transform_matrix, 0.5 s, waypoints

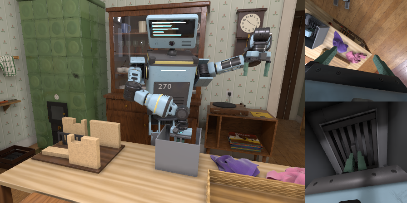R 491 -23 65, 2 -2 -100, -38 -92 1, 11. L 437 397 475, 0 0 -100, 0 100 0, 110. Base. Camera 1394 -277 543, -97 10 -22, 10 99 2
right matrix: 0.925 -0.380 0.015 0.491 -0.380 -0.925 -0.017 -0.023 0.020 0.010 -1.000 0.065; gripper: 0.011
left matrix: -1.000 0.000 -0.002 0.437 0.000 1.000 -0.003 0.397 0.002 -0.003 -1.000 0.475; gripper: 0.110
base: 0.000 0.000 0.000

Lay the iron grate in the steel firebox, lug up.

right matrix: 0.925 -0.379 -0.013 0.492 -0.379 -0.925 -0.007 -0.023 -0.009 0.011 -1.000 0.061; gripper: 0.028
left matrix: -1.000 0.000 -0.002 0.437 0.000 1.000 -0.003 0.397 0.002 -0.003 -1.000 0.476
